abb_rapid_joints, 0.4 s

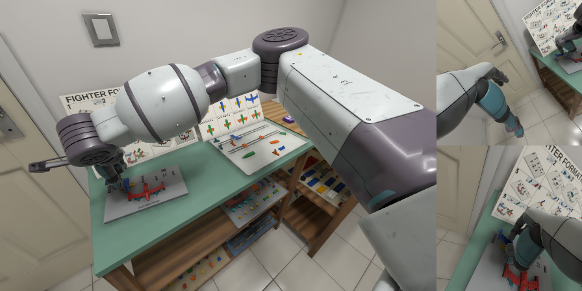R joints 140 27 -109 113 60 -80 102, 732 14 43, -2 -1 -100, 98 -19 -2, 2, tips 24 42 133, 27 73 135, 9 56 78. L joints 117 86 -52 137 82 -87 51, 541 346 243, 0 0 -100, -100 0 0, 119, tips 22 14 152, 30 -130 154, 6 -130 154. Torso joints 284. Base. Head -34 36. Camera 250 -48 449, 68 -45 -58, -55 -83 0
T_ROB_R: MoveAbsJ [139.8,27.4,-108.7,113.0,60.2,-79.7,101.8], vmax, fine, tool0;
T_ROB_R: g_MoveTo 1.5;
T_ROB_R: Set_thumb [24.2,42.3,133.4];
T_ROB_R: Set_index [27.3,72.9,135.4];
T_ROB_R: Set_middle [8.6,55.6,78.2];
T_ROB_L: MoveAbsJ [117.2,85.6,-51.8,137.5,82.4,-87.4,50.9], vmax, fine, tool0;
T_ROB_L: g_MoveTo 119.0;
T_ROB_L: Set_thumb [21.6,13.6,151.9];
T_ROB_L: Set_index [29.9,-129.6,153.6];
T_ROB_L: Set_middle [5.8,-130.1,154.5];
Set_torso [283.6];
Set_base [0.0,0.0,0.0];
Set_head [-33.6,35.7];

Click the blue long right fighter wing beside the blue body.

T_ROB_R: MoveAbsJ [138.0,27.2,-109.2,112.8,58.0,-78.9,102.5], vmax, fine, tool0;
T_ROB_R: g_MoveTo 0.0;
T_ROB_R: Set_thumb [24.9,47.0,131.3];
T_ROB_R: Set_index [27.9,68.9,133.4];
T_ROB_R: Set_middle [8.6,55.6,78.1];
T_ROB_L: MoveAbsJ [117.2,85.7,-51.8,137.5,82.4,-87.3,50.9], vmax, fine, tool0;
Set_base [0.0,0.1,0.0];
Set_head [-33.5,35.7];
